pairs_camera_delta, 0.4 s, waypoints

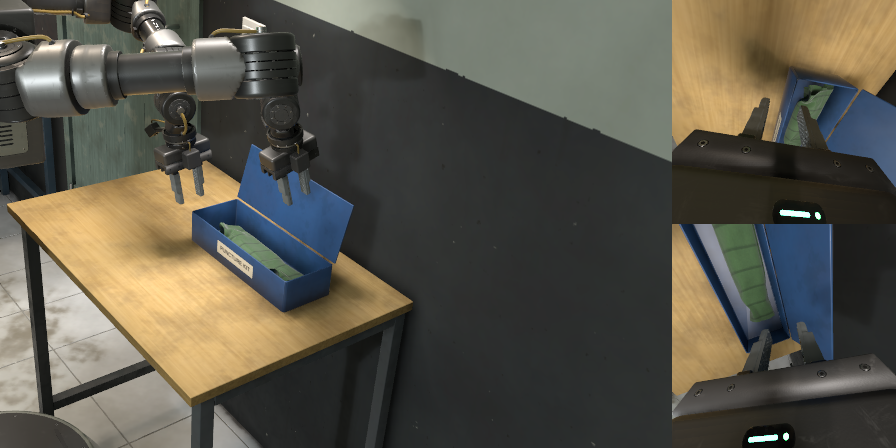R -80 -62 1621, 12 77 63, 75 -49 45, 36. L -316 -65 1729, 5 86 51, 76 -37 54, 40. Base. Camera 934, 10 -87 -48

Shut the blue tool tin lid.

R: position x=+52 y=-34 z=+22 rotation rx=+3.4 ry=+1.8 rz=-3.8 grip=+8 | L: position x=-66 y=+0 z=-24 rotation rx=+1.3 ry=-3.0 rz=+4.0 grip=+3 | base forward=+0 left=+0 turn_left=+0.0
